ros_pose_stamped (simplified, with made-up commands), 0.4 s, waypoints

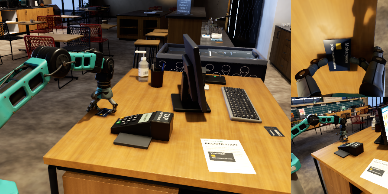R 653 -170 5, -1 0 -100, 16 99 0, 47, tips 0 -33 108, 19 78 115, 0 28 109, -19 80 113. Camera -429 -573 517, 92 18 -36, 20 -98 2
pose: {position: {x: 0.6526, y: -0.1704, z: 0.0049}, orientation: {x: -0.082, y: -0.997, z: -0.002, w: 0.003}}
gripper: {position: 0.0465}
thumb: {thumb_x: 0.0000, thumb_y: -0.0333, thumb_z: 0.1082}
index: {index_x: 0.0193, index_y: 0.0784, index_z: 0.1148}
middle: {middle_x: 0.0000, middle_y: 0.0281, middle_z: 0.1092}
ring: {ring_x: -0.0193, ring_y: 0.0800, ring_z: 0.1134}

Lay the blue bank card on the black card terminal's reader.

pose: {position: {x: 0.6521, y: -0.1710, z: 0.0226}, orientation: {x: -0.081, y: -0.997, z: 0.000, w: 0.003}}
gripper: {position: 0.0311}
thumb: {thumb_x: 0.0000, thumb_y: -0.0211, thumb_z: 0.1044}
index: {index_x: 0.0193, index_y: 0.0724, index_z: 0.1188}
middle: {middle_x: 0.0000, middle_y: 0.0121, middle_z: 0.1024}
ring: {ring_x: -0.0193, ring_y: 0.0715, ring_z: 0.1194}
